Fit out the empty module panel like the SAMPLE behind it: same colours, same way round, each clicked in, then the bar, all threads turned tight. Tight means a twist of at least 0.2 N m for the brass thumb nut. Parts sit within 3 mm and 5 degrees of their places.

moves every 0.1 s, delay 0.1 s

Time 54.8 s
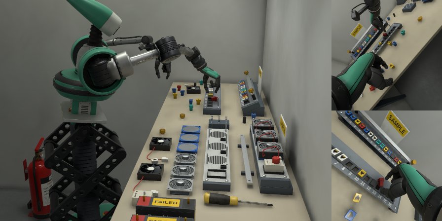C518 R559642762500600500599500511024t515520625i515574626m506544574r490540566l478539560e502575681 L498633807499600499406499534020t515477624i515428625m507456574r490460566l479461560e396593839

R508494500501478500500 L521489485500471499500
R505496500500485500500 L515492489500479499500
R502499501500492500500 L507497495500488500500
R501498501
L500499500
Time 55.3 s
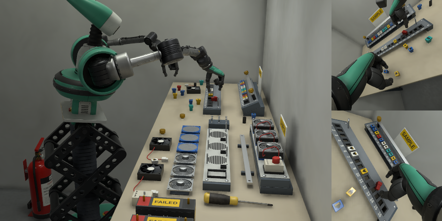C518 R562640763500600500592500540030t515516625i515577626m506544574r490540566l478539560e503576676 L506629801500600500400500495020t515477624i515428625m507456574r490460566l479461560e406593840

R500499499500500500500
hold
hold
R500502500
R500506500500499500500
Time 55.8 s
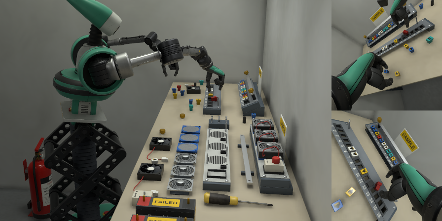C518 R562640762500600500592500540030t515516625i515577626m506544574r490540566l478539560e503576676 L506629801500600500400500496020t515477624i515428625m507456574r490460566l479461560e406593840

R500511500500498500500
R500516500500498500500
R500518500500498500500
R500517500
R500514499
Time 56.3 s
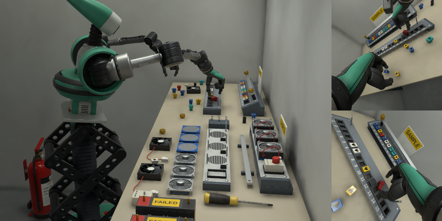C518 R562647763500600500590500543030t515516625i515577626m506544574r490540566l478539560e504580676 L506629801500600500400500496020t515477624i515428625m507456574r490460566l479461560e406593840

R500512500
R500509500e500502502
R500506500e500501502
R500503500e499499499
hold
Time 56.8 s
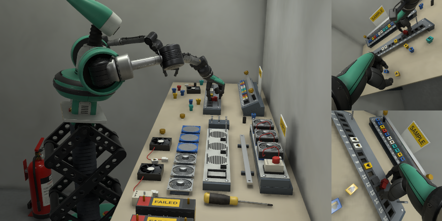C518 R562652763500600500590500543030t515516625i515577626m506544574r490540566l478539560e504581677 L506629801500600500400500496020t515477624i515428625m507456574r490460566l479461560e406593840

hold
Rt500505500i500496500
Rt500506500i500495500
Ri500495500
R500500500t500505500i500495500
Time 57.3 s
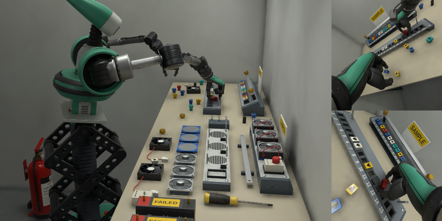C518 R562652762500600500590500543023t515520625i515573626m506544574r490540566l478539560e504581677 L506629801500600500400500496020t515477624i515428625m507456574r490460566l479461560e406593840

Rt500505500i500495500
Rt500505500i500495500
Rt500505500i500494500
Rt500506500i500494500
Rt500503499i500498499
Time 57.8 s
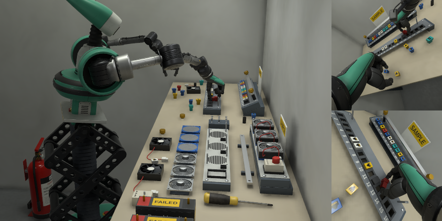C518 R562652763500600500590500543016t515525625i515567626m506544574r490540566l478539560e504581677 L506629801500600500400500496020t515477624i515428625m507456574r490460566l479461560e406593840

Rt501514496i501488496m500500498r500500499l500500498
Rt502524492i503478492m500500497r500500497l501500497
Rt503529489i505473489
R500498500t503528490m500500497r500500497l501501497
R500494500i502472489m500500497r500500497
R498489500t507524492i493472488m500500497l500500498
